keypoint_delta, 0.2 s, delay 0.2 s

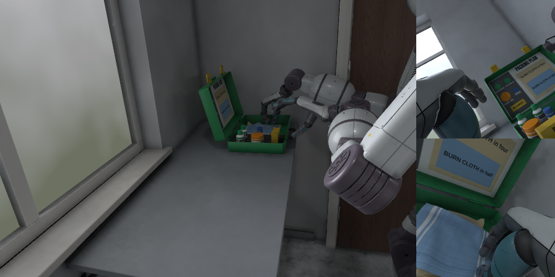R 273 515 1495, -3 100 3, -68 -4 73, 16, tips 22 40 153, 30 76 155, 6 79 155. L 263 397 1123, -67 65 37, 56 76 -31, 96, tips 22 1 153, 29 -116 155, 6 -116 155. Base. Camera 560, -3 36 93, 100 9 0

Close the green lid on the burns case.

R475412488515501491482499510t500490500i500510500m500507500 L500500500t500500500i500500500m500500500
